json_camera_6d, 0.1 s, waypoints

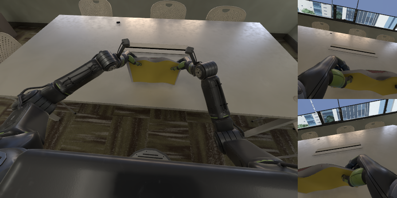R 145 -182 640, -63 12 76, 43 -76 48, 13, tips 19 38 125, 22 54 122, 4 77 125, -12 78 121, -27 80 109. L -57 -205 630, 68 21 71, 29 81 -52, 13, tips 18 -38 124, 21 -54 122, 4 -77 125, -13 -78 122, -28 -80 109. Base. Head 5 58. Camera 1378, 0 -53 -85
{"right": {"position": [0.145, -0.182, 0.640], "rotation": [-0.641, -0.636, -0.429, 0.435, -0.762, 0.480], "gripper": 0.013, "thumb": [0.019, 0.038, 0.125], "index": [0.022, 0.054, 0.122], "middle": [0.004, 0.077, 0.125], "ring": [-0.012, 0.078, 0.121], "little": [-0.027, 0.080, 0.109]}, "left": {"position": [-0.057, -0.205, 0.630], "rotation": [0.678, -0.552, -0.486, 0.287, 0.807, -0.516], "gripper": 0.013, "thumb": [0.018, -0.038, 0.124], "index": [0.021, -0.054, 0.122], "middle": [0.004, -0.077, 0.125], "ring": [-0.013, -0.078, 0.122], "little": [-0.028, -0.080, 0.109]}, "base": [0.000, 0.000, 0.000], "head": [0.080, 1.005]}

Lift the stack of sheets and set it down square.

{"right": {"position": [0.144, -0.180, 0.642], "rotation": [-0.630, -0.655, -0.417, 0.470, -0.749, 0.468], "gripper": 0.000, "thumb": [0.020, 0.042, 0.123], "index": [0.021, 0.050, 0.120], "middle": [0.004, 0.076, 0.125], "ring": [-0.013, 0.078, 0.121], "little": [-0.027, 0.080, 0.109]}, "left": {"position": [-0.056, -0.204, 0.632], "rotation": [0.669, -0.571, -0.476, 0.324, 0.800, -0.504], "gripper": 0.000, "thumb": [0.019, -0.041, 0.123], "index": [0.021, -0.051, 0.121], "middle": [0.004, -0.077, 0.125], "ring": [-0.013, -0.078, 0.122], "little": [-0.028, -0.080, 0.109]}, "base": [0.000, 0.001, 0.000], "head": [0.079, 1.003]}
